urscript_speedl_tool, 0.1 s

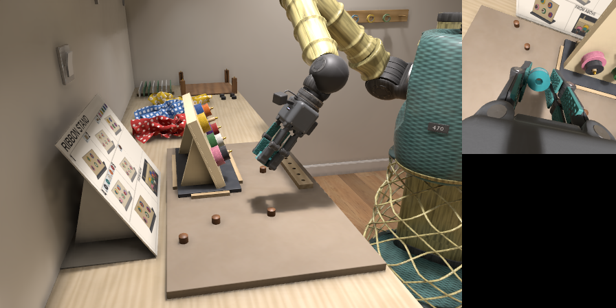R 79 328 804, -59 80 -10, -16 1 99, 37. Base. Camera 1262, -1 37 93, 100 2 0

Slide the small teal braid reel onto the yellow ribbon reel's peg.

speedl(in_tool([0.081, 0.205, -0.022, -0.01, 0.68, 0.01]), a=5)
rq_move(255)
set_base([0.000, 0.000, 0.00])
